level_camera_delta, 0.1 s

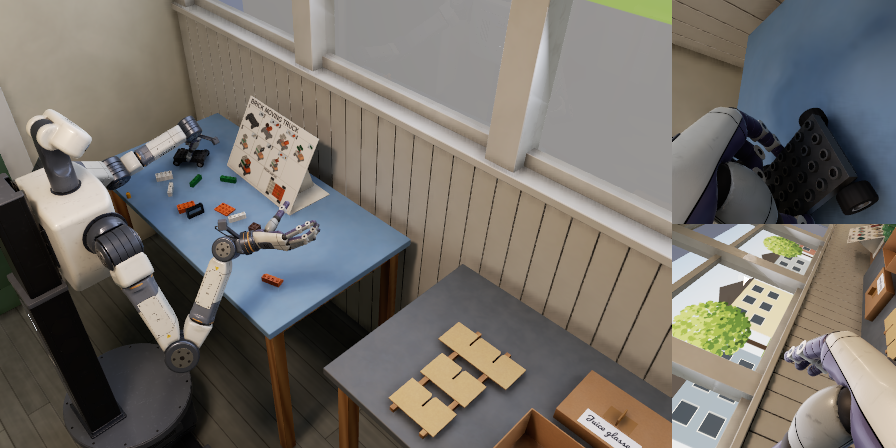R -115 1044 1272, 70 -36 62, 66 -1 -75, 96, tips 15 -12 123, 21 106 124, 4 106 125, -13 107 122, -28 104 102. L -607 1371 2070, -37 93 5, -13 0 -99, 39, tips 15 -9 125, 15 -82 126, 6 -45 63, -10 -43 56, -22 -42 51. Base. Camera 1410, -1 65 76, 100 2 0

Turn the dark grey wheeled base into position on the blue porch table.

R500500500 L501504500500500500485t500485499i501515499m500500500r500501500l500500500
